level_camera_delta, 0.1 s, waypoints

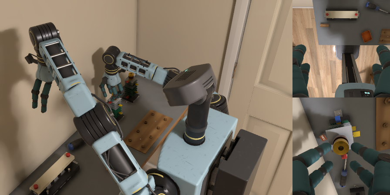R -126 1141 1377, -2 100 -2, 74 0 -67, 31, tips 19 -24 131, 19 24 131, -19 23 131, -19 -23 131. L -274 787 942, 0 100 0, 51 0 86, 112, tips 19 66 131, 19 -66 131, -19 -66 131, -19 66 131. Base. Camera 1302, 2 64 77, 100 -3 0

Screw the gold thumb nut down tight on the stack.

R503500498500481500499t500500500i500500500m500500500r500500500 L500500500500500500500 B500500500
